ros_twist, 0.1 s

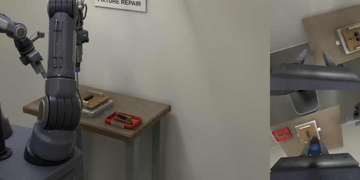R 471 54 215, 0 1 -100, 19 98 1, 29. L 461 245 119, 39 -16 -91, -37 -93 0, 58. Base. Camera -914 -1062 769, 80 48 -37, 52 -86 0

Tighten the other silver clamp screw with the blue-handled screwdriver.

right_twist: {linear: {x: 0.001, y: -0.004, z: 0.004}, angular: {x: 0.04, y: 0.00, z: 2.09}}
right_gripper: {position: 0.000}
left_twist: {linear: {x: 0.000, y: 0.000, z: 0.000}, angular: {x: 0.00, y: 0.00, z: 0.00}}
left_gripper: {position: 0.058}
cmd_vel: {linear: {x: 0.000, y: 0.000}, angular: {z: 0.00}}
